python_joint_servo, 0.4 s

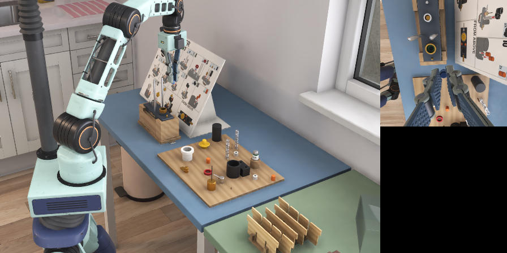R joints -43 32 17 71 -9 78 -65, 362 458 252, 0 1 -100, 82 57 1, 11. Torso joints 409. Base. Camera 188 -1323 1001, 12 87 -48, 99 -13 1
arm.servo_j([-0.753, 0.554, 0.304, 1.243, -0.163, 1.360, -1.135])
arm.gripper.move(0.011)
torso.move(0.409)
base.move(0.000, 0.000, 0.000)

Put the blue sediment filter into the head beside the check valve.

arm.servo_j([-0.901, 0.630, 0.325, 0.985, -0.186, 1.548, -1.025])
arm.gripper.move(0.008)
